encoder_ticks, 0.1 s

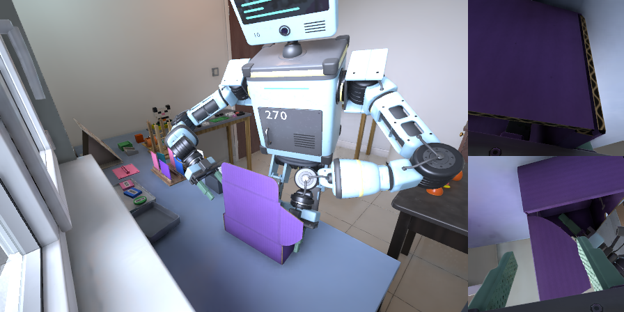R joints 63 51 -58 109 96 -47 -45, 461 -115 144, 14 80 -59, -99 16 0, 67. L joints 73 39 -89 114 23 -75 75, 463 144 24, 52 -2 -86, 13 99 5, 24. Torso joints 455. Base. Camera 944 280 552, -76 -51 -41, -53 85 -7
2762,2631,1387,3286,3141,1510,1532,67,2877,2492,1037,3345,2308,1194,2906,24,455,0,0,2048

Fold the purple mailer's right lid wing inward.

2796,2644,1341,3356,3022,1463,1667,90,2896,2513,1058,3375,2365,1199,2885,24,455,0,0,2048
